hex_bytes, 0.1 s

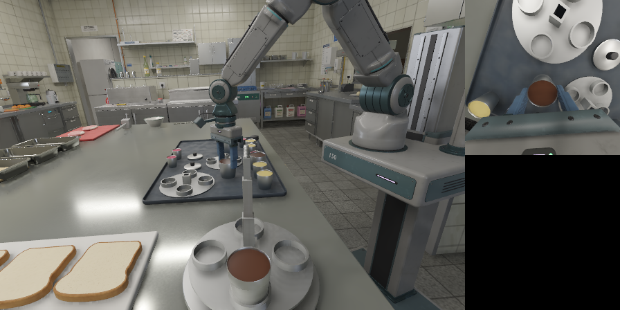R -28 265 686, 0 100 0, -62 0 79, 56. Camera 1170, -2 33 94, 100 5 0

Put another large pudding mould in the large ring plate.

8257DF7937F280480E947
